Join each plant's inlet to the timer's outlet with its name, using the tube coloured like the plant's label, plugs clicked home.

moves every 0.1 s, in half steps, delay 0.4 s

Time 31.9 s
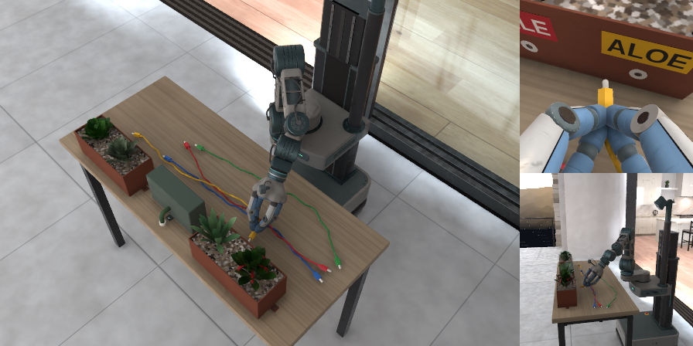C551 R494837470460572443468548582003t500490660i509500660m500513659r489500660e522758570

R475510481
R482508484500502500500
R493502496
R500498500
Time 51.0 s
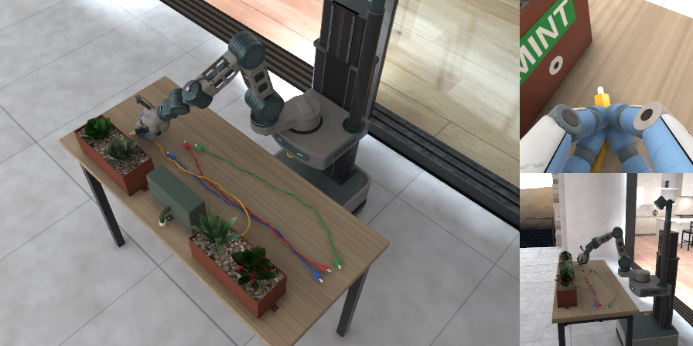C551 R388839576435573519569548554001t500492660i511500660m500513659r486500658e489760587

hold
hold
hold
hold
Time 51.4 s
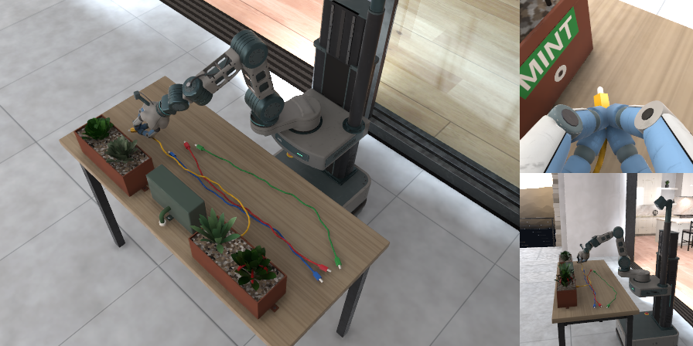C551 R388837576435573520570548554000t500493659i511500660m500512658r487500658e489760587

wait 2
R508486492
R520470481500498500500
R536452469500490502500
R547440462500484502500
R553432457500480502500e559496531
R558430449501476504500e558500536
R563436446501474504500
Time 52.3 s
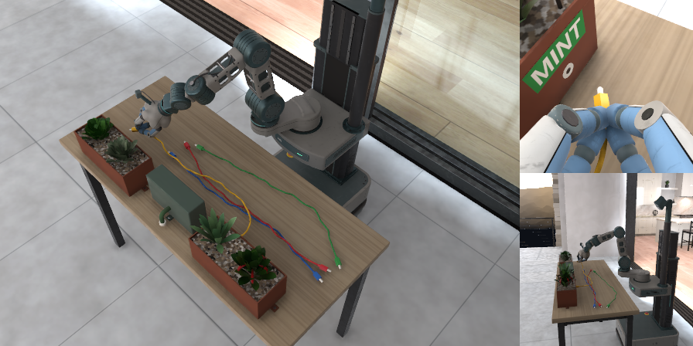C551 R392831573434573517568548556000t500493659i511500660m500512658r487500658e494759588

R569446443501474504500
R572460438500474502500
R575472435500474502500
R577484433500474502500
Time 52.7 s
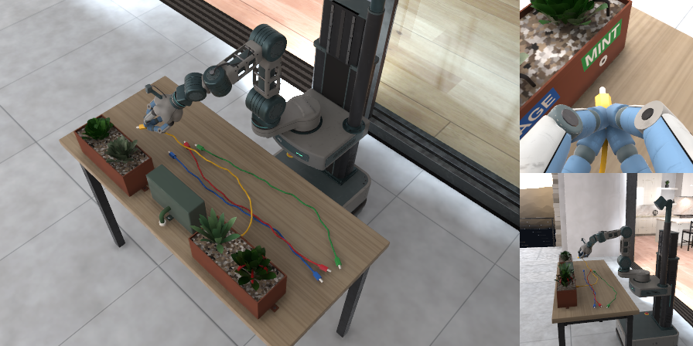C551 R405817562429571506555550567000t500493659i511500660m500512658r487500658e507758595

R577492433499474504500
R578498432499474502500
R578502432499474502500e511512520
R579508434499474502500e504510518
